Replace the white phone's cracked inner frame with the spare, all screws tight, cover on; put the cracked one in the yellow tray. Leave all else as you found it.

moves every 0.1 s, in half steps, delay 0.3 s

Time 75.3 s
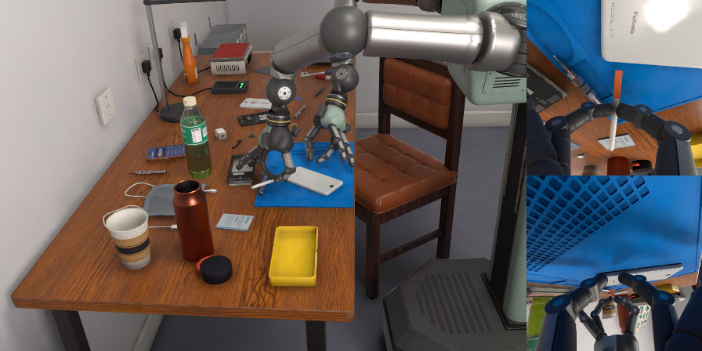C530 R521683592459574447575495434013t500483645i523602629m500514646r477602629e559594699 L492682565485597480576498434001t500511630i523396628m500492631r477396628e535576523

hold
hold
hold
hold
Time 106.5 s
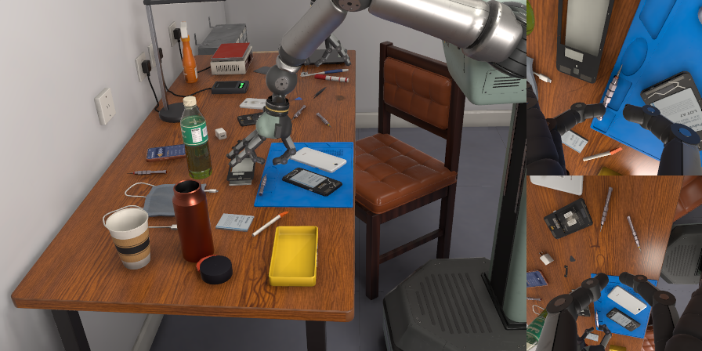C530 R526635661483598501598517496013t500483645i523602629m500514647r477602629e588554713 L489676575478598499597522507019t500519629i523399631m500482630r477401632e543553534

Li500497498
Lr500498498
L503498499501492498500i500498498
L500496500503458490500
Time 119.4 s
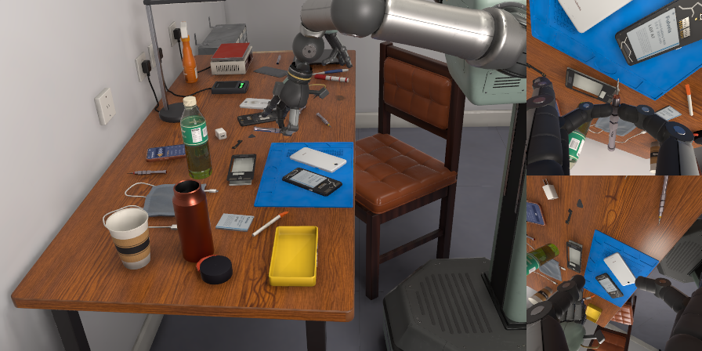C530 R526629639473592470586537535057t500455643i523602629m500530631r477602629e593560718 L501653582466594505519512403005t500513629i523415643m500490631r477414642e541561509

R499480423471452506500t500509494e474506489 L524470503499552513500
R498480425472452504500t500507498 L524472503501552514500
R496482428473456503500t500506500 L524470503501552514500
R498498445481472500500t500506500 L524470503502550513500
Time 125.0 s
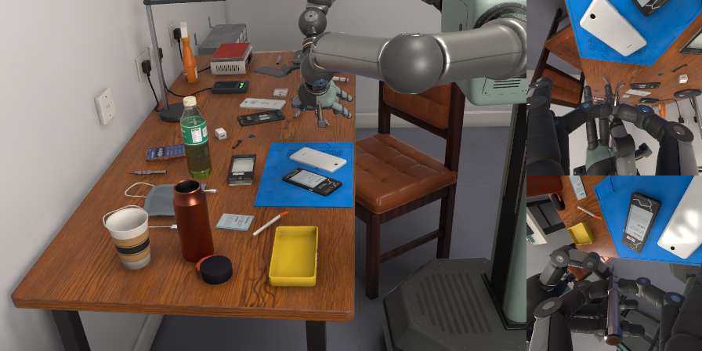C530 R523640591496571430535567566007t500486629i523602629m500510631r477602629e567568703 L523643588502570571400500504005t500513629i523418644m500490631r477413641e556575470

Ri500494505r500494505
Ri500493505r500493505
Ri500493505r500493505
hold
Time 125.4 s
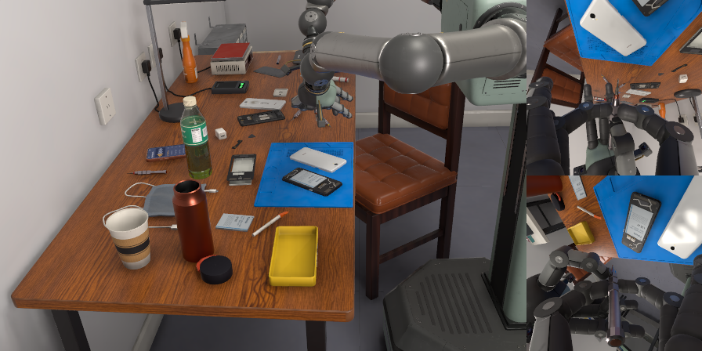C530 R523641591496571430535567566005t500487628i523595635m500510631r477595635e567568703 L523643588502570571400500504005t500513629i523418644m500490631r477413641e556575470

Ri500496502r500496502
Lt500493495m500511494r500499499
Lt500497498m500504498r500499500
Ri500496502m500466468r500496502 Lt500501500m500499500
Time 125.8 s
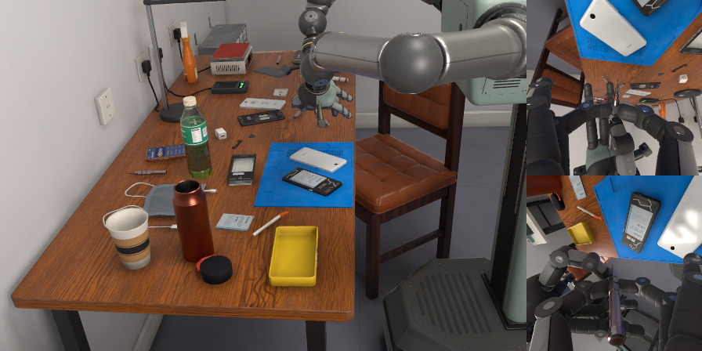C530 R523640591496571430535567566005t500487629i523588640m500510631r477588640e567568703 L523643588502570571400500504005t500513629i523418644m500490631r477413641e556575470

Ri500495503r500495503 Lr500499499
Lt500502500
Lm500498500r500501501
Lt500504500m500496500r500502502
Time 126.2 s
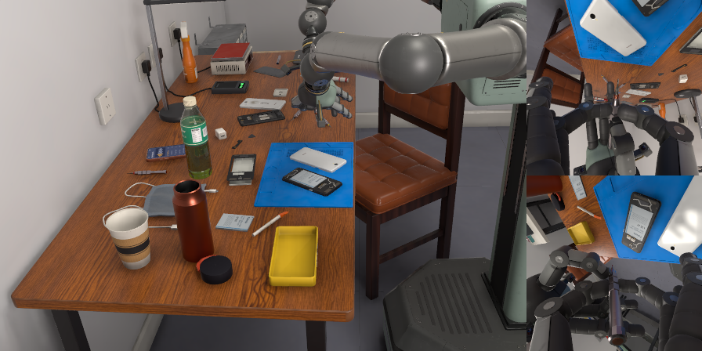C530 R523640591496571430535567566005t500487629i523584642m500510631r477584642e567568703 L523643588502570571400500504006t500513629i523418644m500490631r477414642e556575470

Lt500506500i500493496m500493500r500495497
Lt500509500i500489493m500491500r500491494
Lt500506500i500486490r500489492
Li500487490r500494495
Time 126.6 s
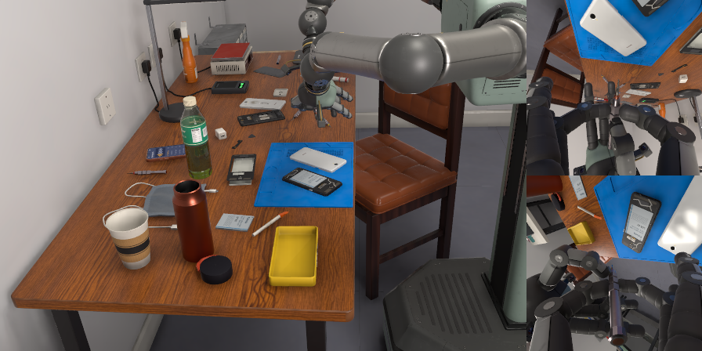C530 R523640591496571430535567566005t500487629i523581644m500510631r477581644e567568703 L523643588502570571400500504011t500516629i523418644m500487631r477414642e556575470

Li500490492r500496497
Lr500496496
Li500497497
Lr500496497
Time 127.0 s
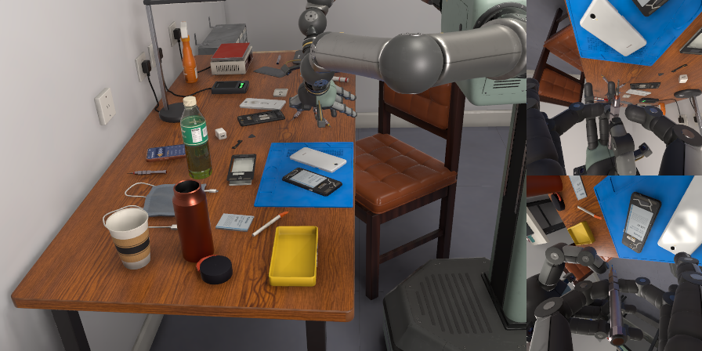C530 R523640591496571430535567566005t500487629i523581644m500510631r477581644e567568703 L523643588502570571400500504025t500522629i523402633m500480631r477406637e556575470

Li500499499r500495496
hold
Lr500496496
Lr500496496
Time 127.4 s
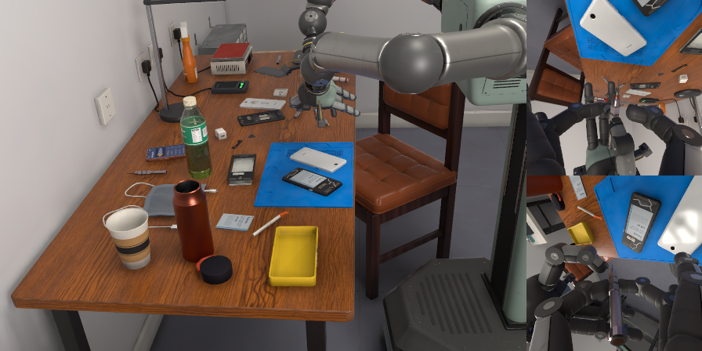C530 R523640591496571430535567566005t500487629i523581644m500510631r477581644e567568703 L523643588502570571400500504026t500523629i523398629m500479631r477403634e556575470

L501498498
L502490489r500498498
L502482478
L502474469
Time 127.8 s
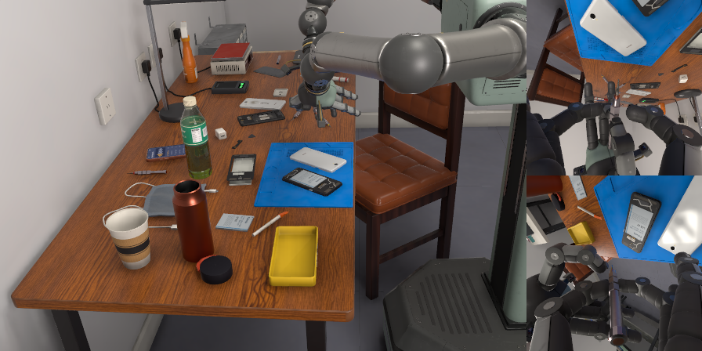C530 R523640591496571430535567566005t500487629i523581644m500510631r477581644e567568703 L523643588502570571400500504026t500523629i523398629m500479631r477402633e556575470

L501472463r500498498
L502472462
L503474464r500496497
L501482479
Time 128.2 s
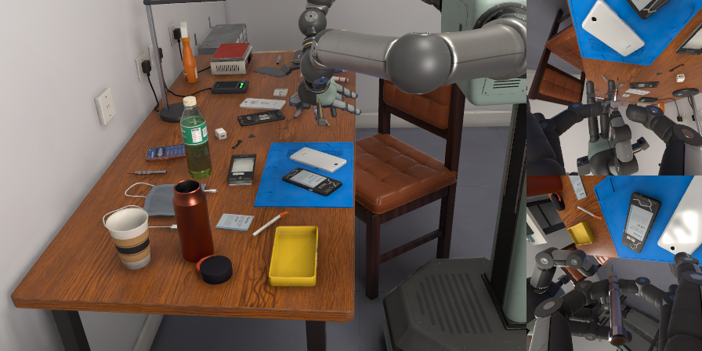C530 R523640591496571430535567566005t500487629i523581644m500510631r477581644e567568703 L523639582502570571400500503026t500523629i523398629m500479631r477404635e560574466

L501492494r500495496
Lr500496496
Lr500496496
hold
